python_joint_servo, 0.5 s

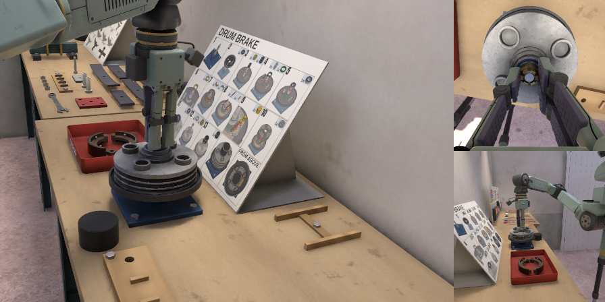R joints 57 113 -71 114 -61 97 28, 623 47 132, 0 0 -100, 57 -82 0, 21. Torso joints 567. Base. Camera 672 -670 410, 9 92 -39, 100 -7 7
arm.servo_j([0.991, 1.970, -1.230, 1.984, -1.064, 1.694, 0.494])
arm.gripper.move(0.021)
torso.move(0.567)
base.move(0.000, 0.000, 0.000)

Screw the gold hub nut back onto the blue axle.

arm.servo_j([0.992, 1.980, -1.237, 1.983, -1.061, 1.684, 1.601])
arm.gripper.move(0.010)
